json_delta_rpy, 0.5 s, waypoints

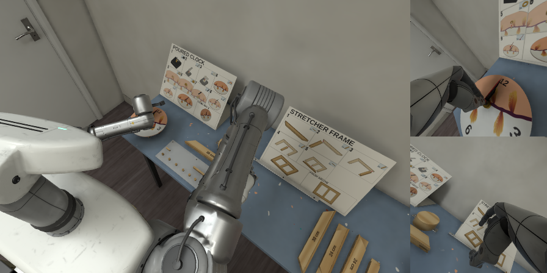R 456 -231 192, 52 -9 -85, 84 -11 53, 41, tips 12 11 130, 16 90 132, 6 47 80, -11 44 72. L 598 356 80, 2 2 -100, -53 -84 -3, 0, tips 18 -45 134, 19 -56 136, 7 -48 68, -11 -47 60. Base. Camera 65 -276 1004, 50 27 -82, 47 -88 -1

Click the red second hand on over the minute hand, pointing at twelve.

{"right": {"position": {"x": 1.6, "y": 0.6, "z": -0.5}, "rotation": {"roll": -0.1, "pitch": 0.1, "yaw": 0.0}, "thumb": {"thumb_x": -0.4, "thumb_y": 0.0, "thumb_z": 0.0}, "index": {"index_x": 0.4, "index_y": -0.1, "index_z": -0.4}, "middle": {"middle_x": 0.0, "middle_y": -0.1, "middle_z": 0.0}, "ring": {"ring_x": 0.0, "ring_y": 0.0, "ring_z": 0.1}}, "left": {"position": {"x": 1.5, "y": 0.2, "z": -3.0}, "thumb": {"thumb_x": 1.4, "thumb_y": -17.6, "thumb_z": -7.6}, "index": {"index_x": 2.4, "index_y": 18.4, "index_z": -8.2}, "middle": {"middle_x": 0.0, "middle_y": 0.0, "middle_z": 1.0}, "ring": {"ring_x": 0.0, "ring_y": 1.0, "ring_z": 1.5}}, "base": {"forward": 0.2, "left": 0.0, "turn_left": 0.0}}
